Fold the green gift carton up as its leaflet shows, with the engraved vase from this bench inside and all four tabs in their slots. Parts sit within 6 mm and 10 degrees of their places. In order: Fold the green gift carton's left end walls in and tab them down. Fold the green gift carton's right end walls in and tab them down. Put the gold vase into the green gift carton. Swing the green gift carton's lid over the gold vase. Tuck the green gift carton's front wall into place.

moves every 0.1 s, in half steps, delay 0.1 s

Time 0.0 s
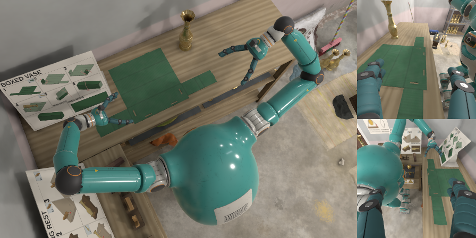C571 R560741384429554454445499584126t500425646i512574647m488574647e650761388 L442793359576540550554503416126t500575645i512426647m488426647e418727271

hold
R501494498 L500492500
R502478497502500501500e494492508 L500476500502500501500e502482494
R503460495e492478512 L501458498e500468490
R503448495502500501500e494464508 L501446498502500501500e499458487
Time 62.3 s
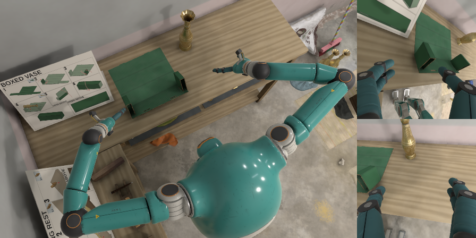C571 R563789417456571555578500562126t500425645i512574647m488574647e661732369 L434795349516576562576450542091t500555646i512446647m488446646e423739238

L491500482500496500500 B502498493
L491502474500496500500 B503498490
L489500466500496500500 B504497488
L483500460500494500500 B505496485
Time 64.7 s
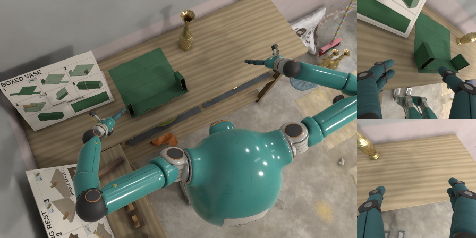C571 R605789426473571565592500539126t500425645i512574647m488574647e687732354 L434795349516576563576450542091t500555646i512446647m488446646e442710252

hold
hold
E509503
E532512
E565525
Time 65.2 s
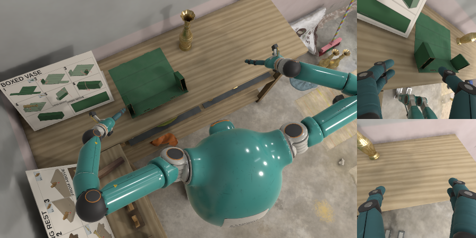C571 R605789426473571565592500539126t500425645i512574647m488574647e687733354 L433795349516576563576450542091t500555646i512446647m488446646e443710252

E594536
E607541
E600538
E573528
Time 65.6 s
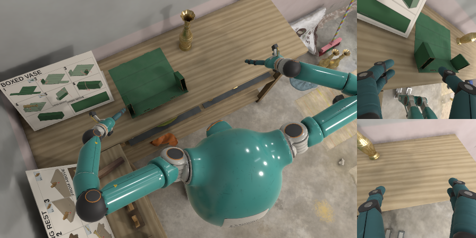C571 R605789426473571565592500539126t500425645i512574647m488574647e687733354 L433795349516576563576450542091t500555646i512446647m488446646e443710252

hold
hold
hold
hold
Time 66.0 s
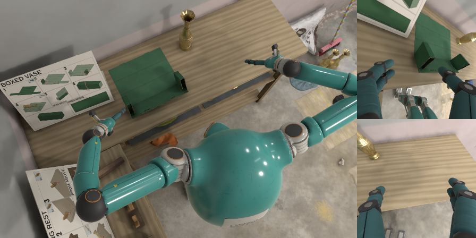C571 R605789426473571565592500539126t500425645i512574647m488574647e687733354 L433795349516576563576450542091t500555646i512446647m488446646e443710252

hold
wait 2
R465504513504494502500t500509500i500492500m500492500
R430506527505488504500t500512500i500488500m500488500
R415510533506484505500t500511500i500489500m500490500
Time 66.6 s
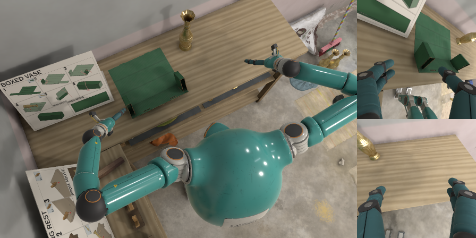C571 R603789427471570565592500540126t500427646i512571647m488571647e686734356 L434795349516576563576450542091t500555646i512446647m488446646e443710252

R415508533508484504500t500505502i500496501m500497501
R417508532508486504500t500498500i500499500m500499500
R417506532509486506500t500499499m500499499
R417506532508484507500t500501499i500499499e453528550
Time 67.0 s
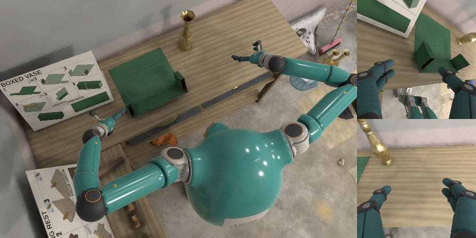C571 R584791434461566565586501550108t500437647i512562648m488562648e677743370 L434795349516576563576450542091t500555646i512446647m488446646e443710252

R418508534506484505500t500509501i500494501m500495501
R419508532508484504500t500521502i500484502m500485502
R418508531509484506500t500503500i500498500m500497500
R418508531509486506500t500493498i500506498m500505498
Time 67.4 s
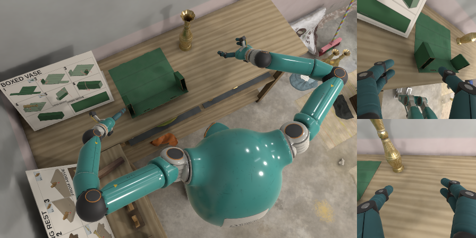C571 R565792441451560563580501560093t500445647i512555648m488556648e665750381 L433795349516576563576450542091t500555646i512446647m488446646e443710252

R417508532506486505500i500509498m500509498
R417508532506484505500t500494499e439518533
R417506532509484506500e437516529
R419508532509486506500
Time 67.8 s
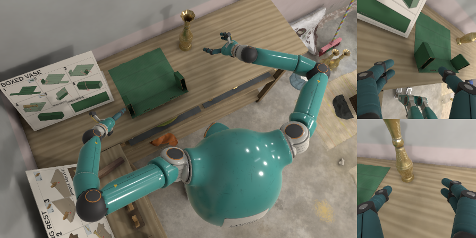C571 R547794448442555560572501569104t500439646i512560647m488560647e652756389 L433795349516576563576450542091t500555646i512446647m488446646e443710252

R425506530506486505500
R453504517504492502500
hold
R500498500501500502500
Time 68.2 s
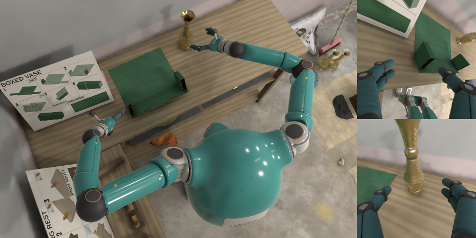C571 R531795453435551557566500576105t500438646i512560646m488561646e640758393 L433795349516576563576450542091t500555646i512446647m488446646e443710252

hold
hold
hold
hold
hold
